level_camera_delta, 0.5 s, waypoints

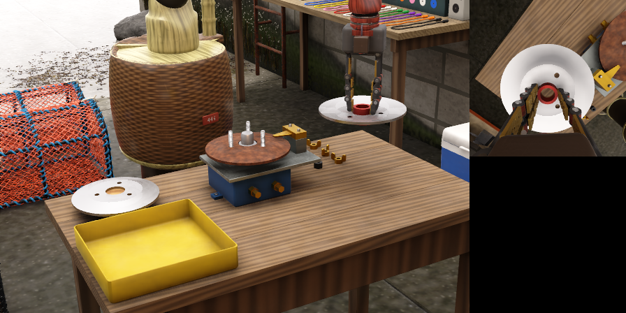R 273 521 1595, 0 100 0, -95 0 33, 41. Base. Camera 727, -2 37 93, 100 4 0

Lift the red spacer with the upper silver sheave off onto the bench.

R535598500500491500491 B500500500
